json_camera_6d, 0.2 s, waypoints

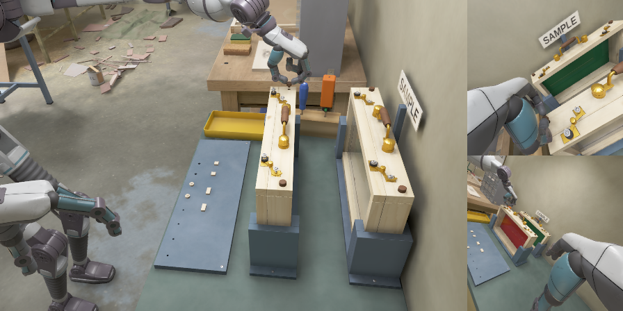R -254 135 563, 33 67 67, 88 -48 4, 119, tips 21 -14 152, 30 130 154, 6 130 155. L 168 -217 1100, 6 78 62, -99 -5 15, 1, tips 24 -43 134, 27 -72 135, 9 -56 79. Base. Camera 783, -6 -78 -62
{"right": {"position": [-0.254, 0.135, 0.563], "rotation": [-0.347, -0.570, 0.745, 0.877, -0.479, 0.042], "gripper": 0.119, "thumb": [0.021, -0.014, 0.152], "index": [0.030, 0.130, 0.154], "middle": [0.006, 0.130, 0.155]}, "left": {"position": [0.168, -0.217, 1.100], "rotation": [-0.149, 0.621, -0.769, -0.987, -0.045, 0.155], "gripper": 0.001, "thumb": [0.024, -0.043, 0.134], "index": [0.027, -0.072, 0.135], "middle": [0.009, -0.056, 0.079]}, "base": [0.000, 0.000, 0.000]}

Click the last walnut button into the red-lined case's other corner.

{"right": {"position": [-0.254, 0.135, 0.563], "rotation": [-0.347, -0.569, 0.745, 0.877, -0.479, 0.042], "gripper": 0.119, "thumb": [0.021, -0.014, 0.152], "index": [0.030, 0.130, 0.154], "middle": [0.006, 0.130, 0.155]}, "left": {"position": [0.169, -0.216, 1.101], "rotation": [-0.149, 0.621, -0.769, -0.987, -0.045, 0.155], "gripper": 0.000, "thumb": [0.025, -0.049, 0.131], "index": [0.028, -0.066, 0.133], "middle": [0.009, -0.056, 0.079]}, "base": [0.000, 0.000, 0.000]}
